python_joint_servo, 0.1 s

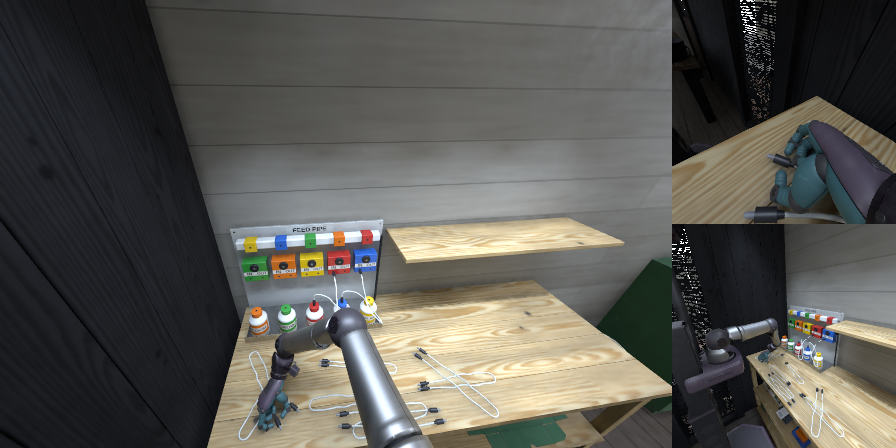R joints -10 91 33 58 -2 67 -90, 398 287 -3, -42 -26 -87, -53 85 0, 13, tips 17 27 107, 17 67 108, 6 43 74, -10 40 66, -21 39 59. Torso joints 835. Base. Camera 34 143 929, 87 -12 -47, -13 -99 0
arm.servo_j([-0.176, 1.590, 0.575, 1.011, -0.043, 1.178, -1.570])
arm.gripper.move(0.013)
arm.move_thumb(0.017, 0.027, 0.107)
arm.move_index(0.017, 0.067, 0.108)
arm.move_middle(0.006, 0.043, 0.074)
arm.move_ring(-0.010, 0.040, 0.066)
arm.move_little(-0.021, 0.039, 0.059)
torso.move(0.835)
base.move(0.000, 0.000, 0.000)

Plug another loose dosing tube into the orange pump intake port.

arm.servo_j([-0.177, 1.593, 0.574, 1.009, -0.044, 1.179, -1.569])
arm.gripper.move(0.006)
arm.move_thumb(0.017, 0.032, 0.107)
arm.move_index(0.017, 0.062, 0.108)
